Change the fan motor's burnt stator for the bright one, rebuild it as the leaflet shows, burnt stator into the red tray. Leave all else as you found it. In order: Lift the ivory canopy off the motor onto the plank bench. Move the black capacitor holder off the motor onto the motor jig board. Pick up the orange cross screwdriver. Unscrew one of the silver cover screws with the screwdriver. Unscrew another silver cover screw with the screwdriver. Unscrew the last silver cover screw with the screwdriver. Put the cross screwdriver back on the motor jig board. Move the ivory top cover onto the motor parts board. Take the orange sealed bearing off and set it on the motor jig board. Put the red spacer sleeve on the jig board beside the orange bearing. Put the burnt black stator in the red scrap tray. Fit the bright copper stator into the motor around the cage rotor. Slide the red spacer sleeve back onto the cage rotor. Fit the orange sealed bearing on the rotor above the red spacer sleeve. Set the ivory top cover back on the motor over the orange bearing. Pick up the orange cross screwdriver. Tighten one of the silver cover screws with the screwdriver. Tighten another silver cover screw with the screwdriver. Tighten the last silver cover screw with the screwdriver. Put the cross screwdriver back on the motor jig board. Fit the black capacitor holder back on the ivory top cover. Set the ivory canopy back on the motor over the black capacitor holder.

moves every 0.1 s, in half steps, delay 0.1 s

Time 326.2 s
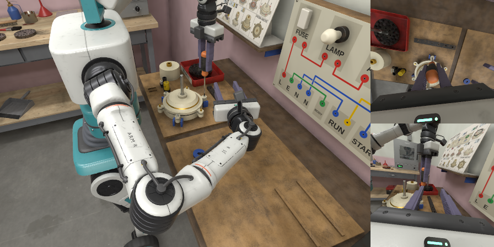C542 R534613419493506600600500507055e486595300 L520616455501600500553500415029e468538508

L502506501501608502500
L501506502500608500500e510526514
L498506501500608500500
L501506502500608500500
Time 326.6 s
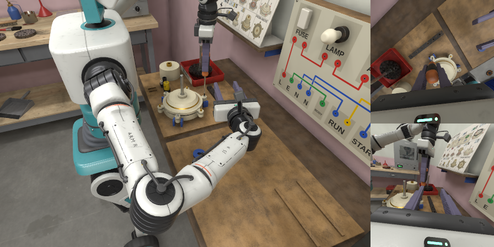C542 R534613419493506600600500507055e486595300 L520616455500600500475500403029e471544511

L501506502500608500500e512526507
L501506502500606500500
L501506502500606500500e508522506
L501506502500608500500
